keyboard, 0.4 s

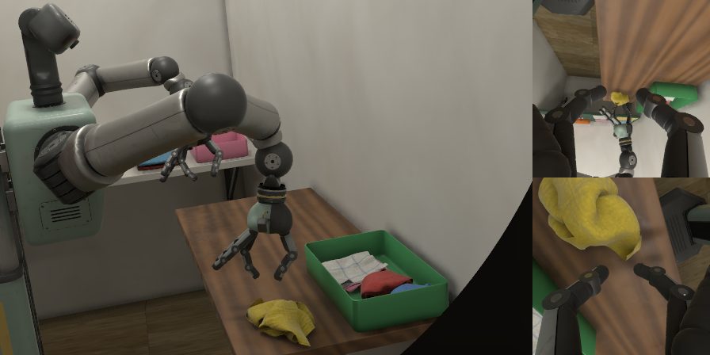R -54 597 1387, -15 98 -12, -98 -14 12, 29, tips 0 -24 145, 23 102 130, 0 22 147, -23 102 130. L -209 491 1815, 17 82 -55, 95 0 30, 34, tips 0 27 145, 23 -102 129, 0 -25 147, -23 -102 129. Base. Camera 686, -3 27 96, 100 9 0

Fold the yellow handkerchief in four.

R> a3 f8 w4 k4 e14 x3 middle 0 -2 0
